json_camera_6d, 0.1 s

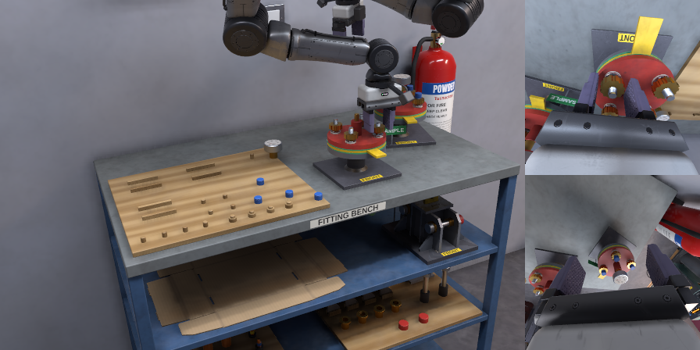R 258 -409 1604, 13 83 54, 60 -50 62, 94. L 291 -126 1357, 6 91 42, -96 16 -22, 41. Base. Camera 609, -6 -91 -42
{"right": {"position": [0.258, -0.409, 1.604], "rotation": [-0.790, -0.242, 0.563, 0.598, -0.504, 0.623], "gripper": 0.094}, "left": {"position": [0.291, -0.126, 1.357], "rotation": [0.268, 0.388, -0.882, -0.962, 0.163, -0.220], "gripper": 0.041}, "base": [0.000, 0.000, 0.000]}

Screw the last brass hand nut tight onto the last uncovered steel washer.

{"right": {"position": [0.258, -0.409, 1.604], "rotation": [-0.790, -0.242, 0.563, 0.598, -0.504, 0.623], "gripper": 0.094}, "left": {"position": [0.291, -0.126, 1.358], "rotation": [0.669, 0.273, -0.692, -0.741, 0.320, -0.590], "gripper": 0.041}, "base": [0.000, 0.000, 0.000]}
